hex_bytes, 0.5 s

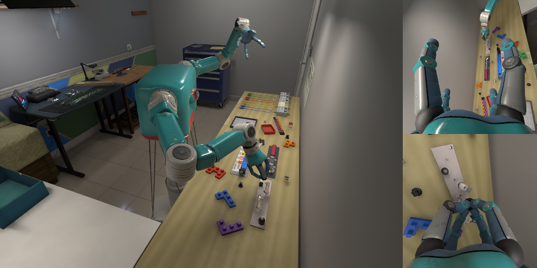R 247 615 677, 42 89 -15, 12 -21 -97, 3, tips 0 -8 122, 8 0 123, 0 9 123, -10 0 123. L 264 199 1243, 12 42 -90, -99 -5 -15, 126, tips 0 73 123, 73 0 123, 0 -73 123, -73 0 123. Base. Camera 745, -1 52 85, 100 2 0

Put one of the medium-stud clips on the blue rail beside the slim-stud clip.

7EF2C36C2A20636643FFF800800800800800800800800800800800800800800800800800800000800800800800800800800800800800800800800800800
